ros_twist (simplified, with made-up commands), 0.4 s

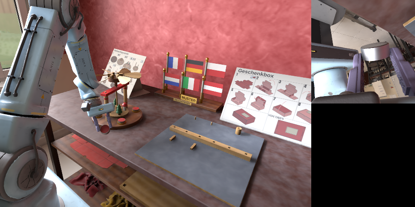R 380 120 91, -16 -51 -84, 83 -54 17, 37. Base. Camera -8 -452 500, 73 55 -41, 61 -79 3

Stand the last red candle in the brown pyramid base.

twist: {linear: {x: -0.057, y: 0.235, z: -0.001}, angular: {x: 0.03, y: 0.14, z: 0.91}}
gripper: {position: 0.033}
cmd_vel: {linear: {x: 0.000, y: 0.000}, angular: {z: 0.000}}
